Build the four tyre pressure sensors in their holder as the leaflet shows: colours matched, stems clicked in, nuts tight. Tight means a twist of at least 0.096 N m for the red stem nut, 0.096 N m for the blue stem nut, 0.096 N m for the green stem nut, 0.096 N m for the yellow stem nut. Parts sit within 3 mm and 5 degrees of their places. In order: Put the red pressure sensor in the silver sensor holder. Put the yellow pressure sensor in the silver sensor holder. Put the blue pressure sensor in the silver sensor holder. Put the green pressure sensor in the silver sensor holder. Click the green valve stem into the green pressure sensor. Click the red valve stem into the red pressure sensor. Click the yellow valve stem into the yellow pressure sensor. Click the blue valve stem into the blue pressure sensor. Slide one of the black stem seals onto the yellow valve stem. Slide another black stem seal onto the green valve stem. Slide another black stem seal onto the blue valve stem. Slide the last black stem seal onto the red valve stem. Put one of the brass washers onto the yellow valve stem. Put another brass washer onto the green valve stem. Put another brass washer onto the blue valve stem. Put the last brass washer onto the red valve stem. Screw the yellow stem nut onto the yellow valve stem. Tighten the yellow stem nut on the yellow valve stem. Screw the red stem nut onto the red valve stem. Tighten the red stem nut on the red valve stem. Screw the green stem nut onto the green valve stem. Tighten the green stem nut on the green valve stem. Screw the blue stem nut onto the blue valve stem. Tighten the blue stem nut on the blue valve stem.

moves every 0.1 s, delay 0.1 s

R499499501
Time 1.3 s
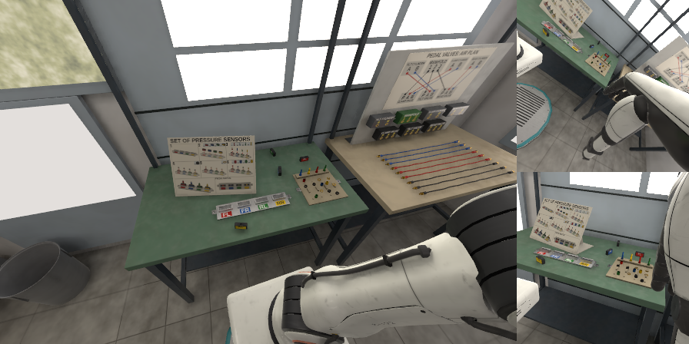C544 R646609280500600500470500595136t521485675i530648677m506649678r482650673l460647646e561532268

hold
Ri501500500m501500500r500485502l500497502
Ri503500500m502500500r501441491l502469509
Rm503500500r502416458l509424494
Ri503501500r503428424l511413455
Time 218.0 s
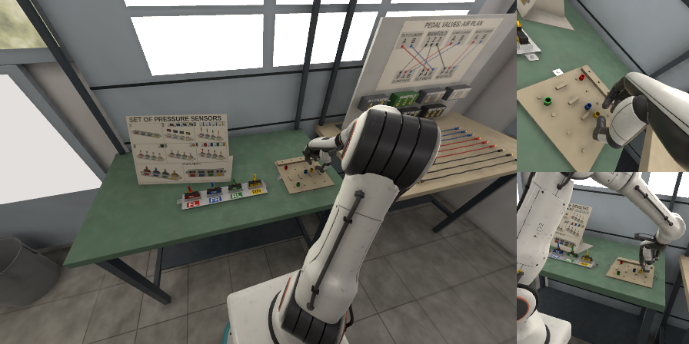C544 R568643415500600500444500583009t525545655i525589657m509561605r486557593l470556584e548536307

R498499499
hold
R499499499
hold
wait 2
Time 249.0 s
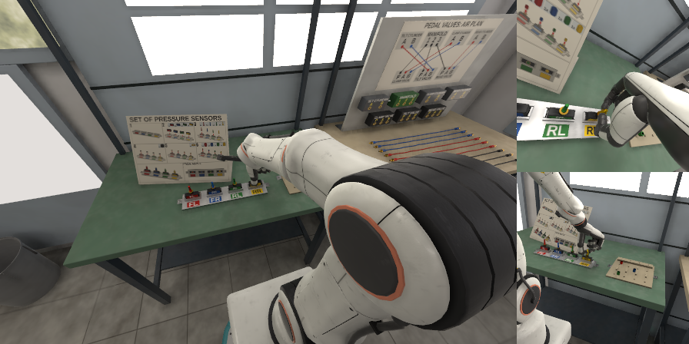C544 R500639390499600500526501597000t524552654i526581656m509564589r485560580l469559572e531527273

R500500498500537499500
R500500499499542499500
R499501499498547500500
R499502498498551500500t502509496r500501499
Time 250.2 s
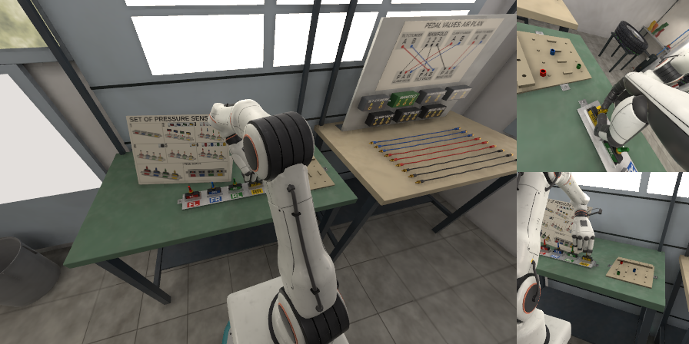C544 R499638389501600501561500421000t525551653i526581656m509564589r486561579l469559572e512544322

R500501500499551502500
R500501500499542503500
R500500500500531503500t501506498i501493497
R500500500500516502500t500502499i500498499
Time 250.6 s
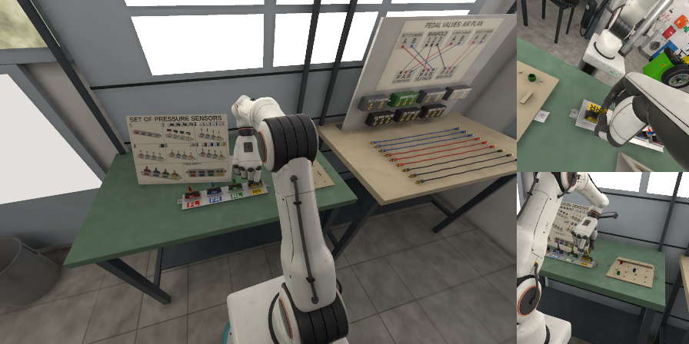C544 R498639389502600500495500400000t524551653i526581656m509564589r486561579l469559572e518546327

R500499499500505502500t500499500i500501500
Rt500499500
R500498499500497502500t501498500i500502500
R500498499500486501500t501498500i500502500
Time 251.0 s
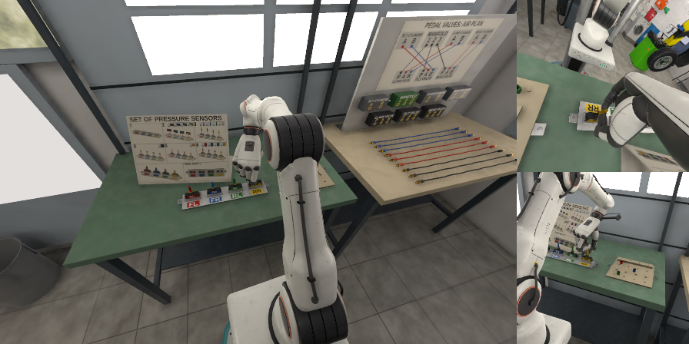C544 R498638389501600500487500401002t524550654i526583656m509564589r486561579l469559572e519546327

R500499499501474500500t501498500i500502500
R500500498501461500500t500499500
R500499498500451500500
R500499498500447499500
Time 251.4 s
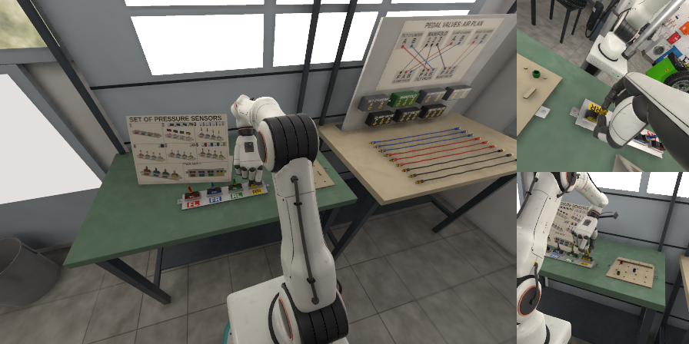C544 R498638389499600501533501405005t525548654i526585656m509564589r486561579l469559572e513545323

R501499498500448499500
R501499498500448499500i500501500m500499502r500499501l500499501
R502499499500447499500r501499502l500499502
R502498499501447499500m500499503r501499502
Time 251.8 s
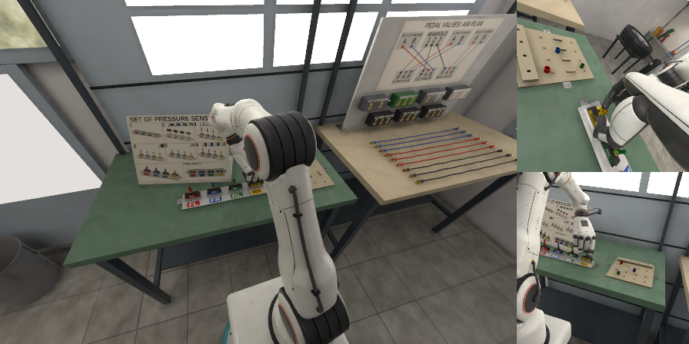C544 R499638389499600500590501457006t525547654i526585656m509563590r486560580l468559573e512537310

R501498499501448499500m500500502r500500502
R501498500501447499500l501500501
R501498500501448500500
R501498500502449501500m500499505r500498503l501498503
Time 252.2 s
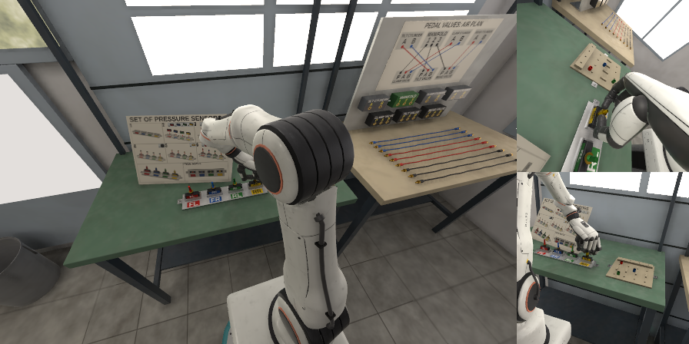C544 R500638390500600499594500535006t525547654i526586656m509563592r486560582l469558574e520529292

R501498500502450501500t500499501m500499508r500496505l501498504
R501498499502455500500i499501500m500499510r500496505l500499503
R501498499502459501500m500500508r500498505l500500502
R501498500501464501500m500500503l500500502
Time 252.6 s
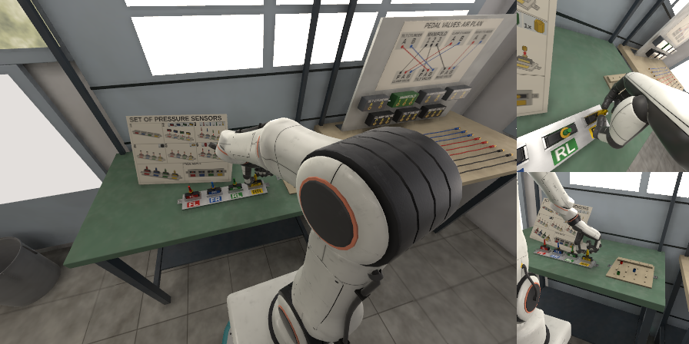C544 R500639390501600499547501588006t525547654i525587656m509561601r486556587l469556578e530527276

R501498501501474501500m499500503r500500503l501500502
R501498500501482501500r500500502l501500502
R501499500501484501500r500501502l501500502
R501499500501484501500r500501502l500500502
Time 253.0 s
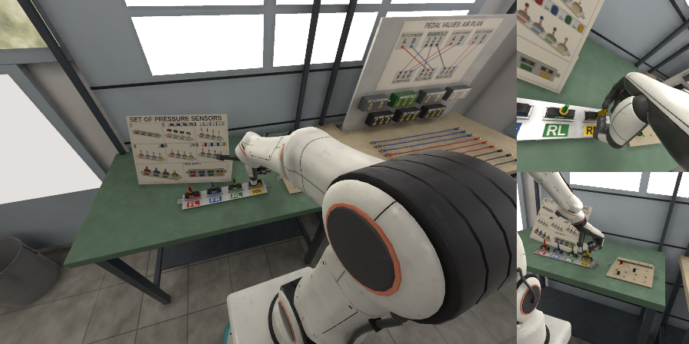C544 R500638390501600499511501599007t525546655i525587656m509561605r486555591l470556581e532527271

R501499501501484501500l500500502
R501498501501484501500r500501502l500500502
R501499501500485501500
R501499500500485501500l501499502
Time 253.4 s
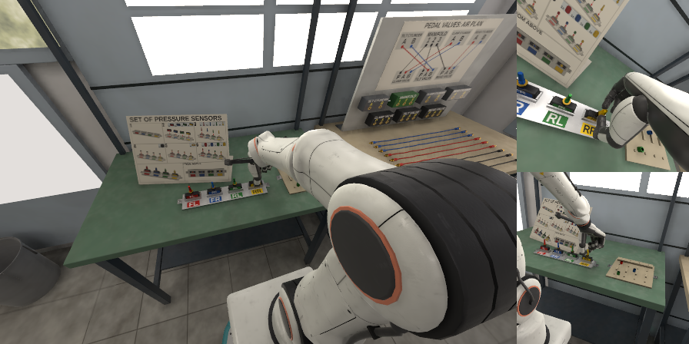C544 R500638390501600500486500599007t525546655i525587656m509561605r486557593l469556583e531527270

R500499500500485501500
R500499501500485501500
R500500501500486501500
R501500500500486501500
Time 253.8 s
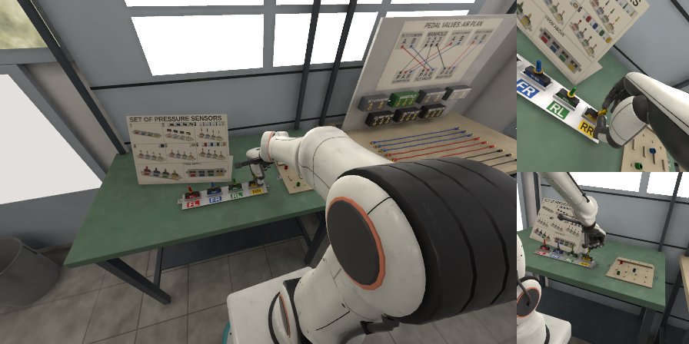C544 R500638391501600500463501593007t525546655i525587656m509561605r486557594l470555585e531527272

R501499500500485501500
R500499500500482501500
R499500500500478501500
R500500501500476501500
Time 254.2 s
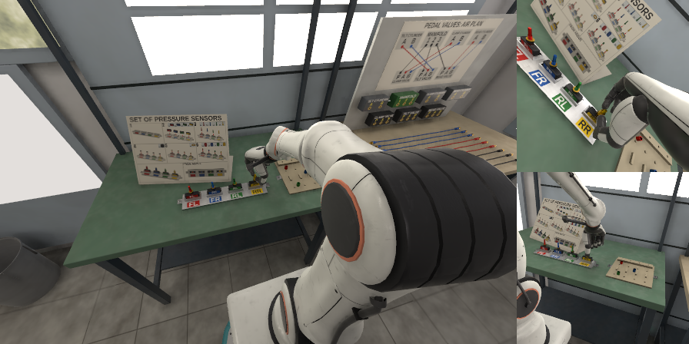C544 R499638391500600500441500581007t525546655i525587656m509561605r486557594l470555585e531527277

R500500501500475501500
R500500500499471500500
R499500499499464500500
R499501500499458500500
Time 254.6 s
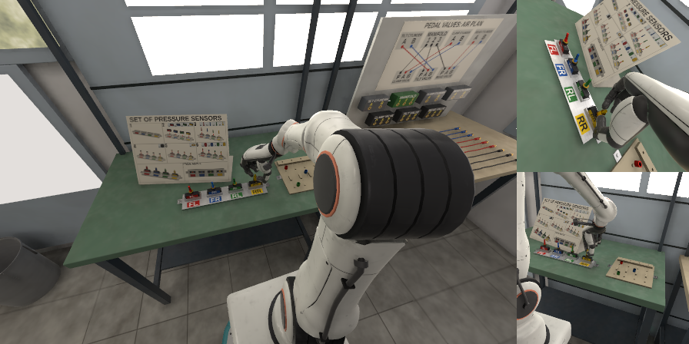C544 R499638391501600501413500549007t525546655i525587656m509561605r486557594l470555585e531528289

R499501500499453500500
R499501499498452500500
R500501499497460500500i501500500
R500501499497471500500
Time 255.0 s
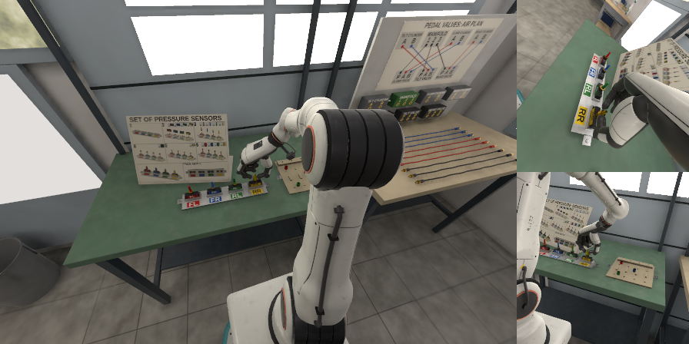C544 R498638391500600502402500482007t525546655i525587656m509561605r486557594l470555585e531534308

R500500498498484499500
Ri499499500
hold
R501500499
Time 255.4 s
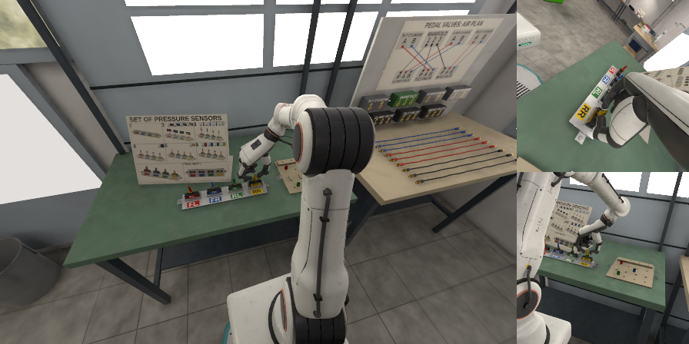C544 R498638391500600501407500462007t525546655i525587657m508561605r486557594l470555585e530536312

hold
hold
hold
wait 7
R501499500500495500500
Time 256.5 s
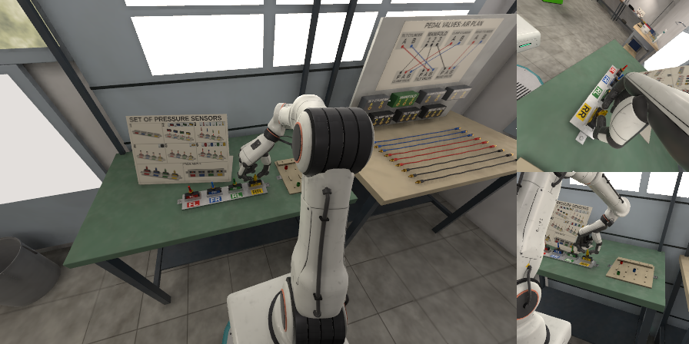C544 R498638391500600500407500462007t525546655i525587657m509561605r486557594l470555585e530536312

R500499500500491500500t499503500i500497500
R500499500500493500500t500505500i501495500
Ri501495500
Rt500503500i501494500
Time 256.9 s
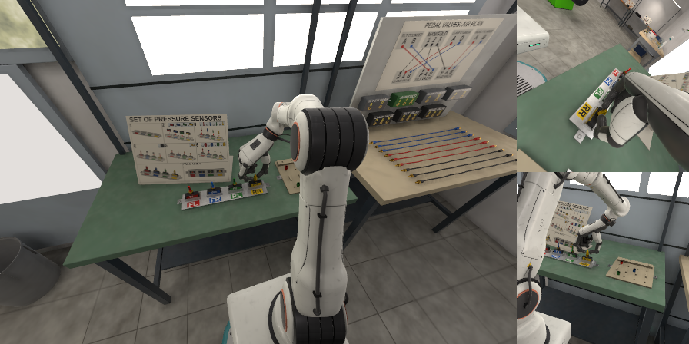C544 R498638391500600500411500454002t524550655i526584657m509561605r486557594l470555585e529537315

Rt500498500i500499500
Rt500502498i500496497m500501499r499500498l500500499
Rt501507496i501493495m500500496r500500496l500500496
Rt502511495i502490495m500500495r500500496l501500496
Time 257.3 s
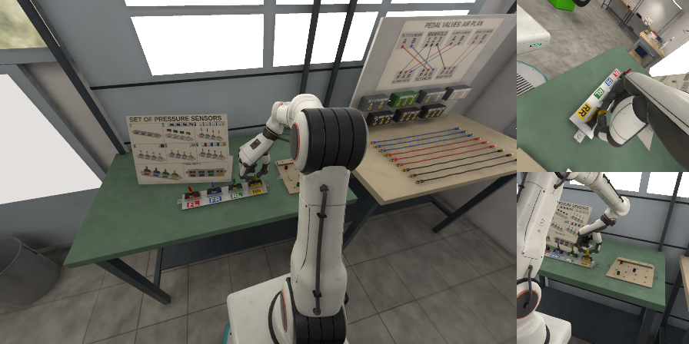C544 R498638391500600500411500454001t524550654i526582656m509562604r486557593l470555584e529537315

R500499499500502500500t501510496m500500495r500500496l501501496
R500500499500508500500t501510496m500500495r500500496l501501496
R501501500500517501500i501490495m500500496r500500496
R502501500500533501500m500500496r500501496l500501497
